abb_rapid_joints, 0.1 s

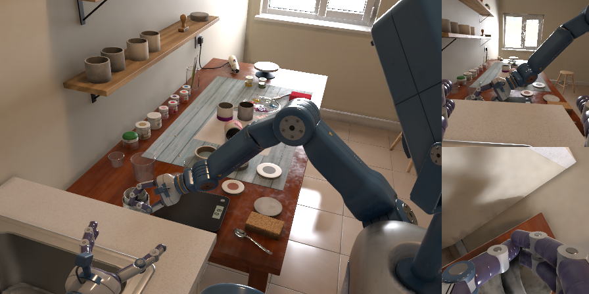R joints 133 9 92 133 -26 -120, 768 -217 87, 84 27 -47, 54 -42 73, 0, tips 0 -4 145, 12 4 144, -12 6 146. L joints 136 12 81 79 -91 -37, 613 74 268, 2 -100 0, -100 -2 -1, 126, tips 0 75 145, 12 -74 147, -12 -74 147. Torso joints 525. Camera 293 522 832, 24 -81 -53, -95 -32 5
T_ROB_R: MoveAbsJ [132.9,9.4,92.2,133.3,-25.8,-119.8], vmax, fine, tool0;
T_ROB_R: g_MoveTo 0.0;
T_ROB_R: Set_thumb [0.0,-4.0,144.6];
T_ROB_R: Set_index [11.5,3.6,144.5];
T_ROB_R: Set_middle [-11.5,6.2,146.1];
T_ROB_L: MoveAbsJ [135.7,11.9,80.8,79.0,-90.7,-36.7], vmax, fine, tool0;
T_ROB_L: g_MoveTo 126.1;
T_ROB_L: Set_thumb [0.0,75.1,145.4];
T_ROB_L: Set_index [11.5,-74.1,146.5];
T_ROB_L: Set_middle [-11.5,-74.1,146.5];
Set_torso [525.0];

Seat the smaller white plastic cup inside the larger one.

T_ROB_R: Set_thumb [0.0,-3.5,144.1];
T_ROB_R: Set_middle [-11.5,5.2,145.6];
